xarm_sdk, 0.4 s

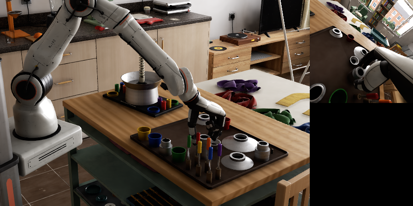R 433 -490 957, 2 -1 -100, 92 -40 2, 58, tips 21 27 177, 34 106 178, 9 106 178, -14 57 94, -30 55 84. Base. Camera -938 -1165 1703, 78 51 -37, 55 -84 0
arm.set_servo_cartesian([433.0, -489.8, 957.3, 178.9, -0.1, 66.5])
arm.set_gripper_position(363)
arm.move_thumb(21.2, 26.6, 176.8)
arm.move_index(33.6, 105.9, 178.4)
arm.move_middle(8.5, 106.4, 178.1)
arm.move_ring(-14.4, 56.9, 94.1)
arm.move_little(-30.1, 55.1, 84.3)
base.move(0.0, 0.0, 0.0)

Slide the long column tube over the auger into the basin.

arm.set_servo_cartesian([432.7, -489.7, 958.3, 178.9, -0.1, 66.5])
arm.set_gripper_position(262)
arm.move_thumb(21.3, 39.2, 175.9)
arm.move_index(33.7, 96.5, 177.4)
arm.move_middle(8.5, 97.7, 177.2)
arm.move_ring(-14.4, 56.9, 92.1)
arm.move_little(-30.2, 56.1, 83.3)
base.move(-0.2, -0.1, 0.0)
